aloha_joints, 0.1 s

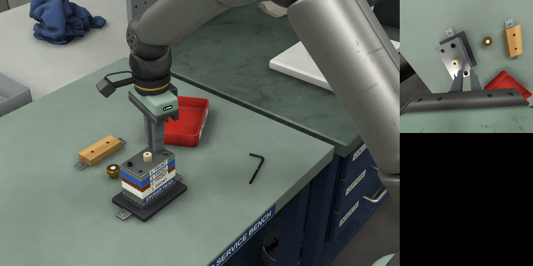R joints -7 35 -13 95 10 51 97, 589 -25 110, 0 1 -100, 95 -30 -1, 16. Torso joints 571. Camera -35 583 741, 53 -63 -58, -77 -64 0
[-0.115, 0.617, -0.224, 1.650, 0.172, 0.899, 1.697, 0.14, 0.571]

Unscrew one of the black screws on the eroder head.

[-0.209, 0.632, -0.353, 1.653, 0.263, 0.908, 2.136, 0.14, 0.571]
